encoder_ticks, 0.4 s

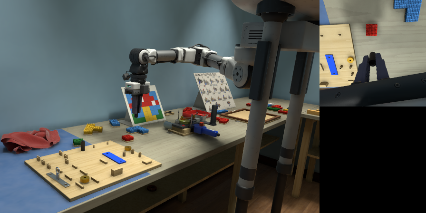R joints 24 99 -90 117 -83 86 78, 597 247 147, 0 1 -100, 25 -97 0, 14. Torso joints 616. Base. Camera -254 925 397, 71 -68 -20, -68 -73 7
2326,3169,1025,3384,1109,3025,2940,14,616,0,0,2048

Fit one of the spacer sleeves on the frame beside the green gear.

2536,3178,1069,3509,1136,3041,2859,0,616,0,0,2048
